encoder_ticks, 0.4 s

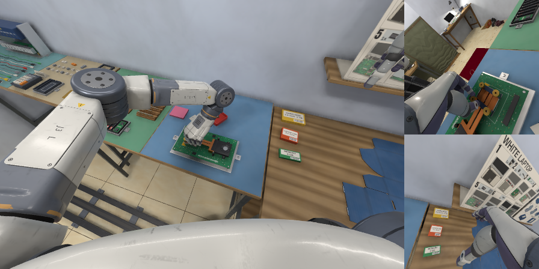R joints 140 82 -104 120 -105 114 -103, 410 -449 366, 0 0 -100, 62 -79 0, 96, tips 15 -12 123, 21 106 124, 4 106 125, -13 107 122, -28 104 102. L joints 88 -2 -106 74 -75 109 21, 457 -4 61, 0 1 -100, 57 -82 -1, 4, tips 17 -33 124, 16 -58 126, 7 -45 62, -10 -43 56, -22 -42 51. Torso joints 681. Base. Head -5 54. Camera 124 -6 563, 59 -5 -81, -9 -100 0
3640,2979,868,3415,850,3348,879,96,15,-12,123,21,106,124,4,106,125,-13,107,122,-28,104,102,3048,2023,840,2885,1199,3292,2286,4,17,-33,124,16,-58,126,7,-45,62,-10,-43,56,-22,-42,51,681,0,0,2048,1990,2661

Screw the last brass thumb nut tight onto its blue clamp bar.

3640,2978,868,3415,850,3348,879,96,15,-12,123,21,106,124,4,106,125,-13,107,122,-28,104,102,3049,2021,838,2888,1199,3288,2284,9,17,-30,123,16,-62,125,7,-45,62,-10,-43,56,-22,-42,50,681,0,0,2048,1990,2661
